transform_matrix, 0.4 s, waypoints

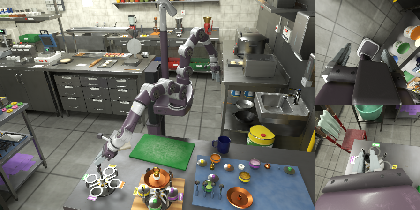R -289 -728 200, -69 -24 -68, -32 95 0, 19. L 316 387 234, 19 -10 -98, 32 -93 16, 94. Base. Camera 275 -1512 1041, -23 84 -50, 97 23 -5
right matrix: -0.648 -0.321 -0.691 -0.289 -0.217 0.947 -0.237 -0.728 0.730 -0.004 -0.683 0.200; gripper: 0.019
left matrix: 0.928 0.324 0.186 0.316 0.346 -0.932 -0.105 0.387 0.139 0.162 -0.977 0.234; gripper: 0.094
base: 0.000 0.000 0.000

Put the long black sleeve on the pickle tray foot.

right matrix: -0.645 -0.323 -0.693 -0.289 -0.215 0.946 -0.242 -0.728 0.733 -0.007 -0.680 0.145; gripper: 0.000
left matrix: 0.928 0.324 0.185 0.316 0.346 -0.932 -0.106 0.387 0.138 0.162 -0.977 0.234
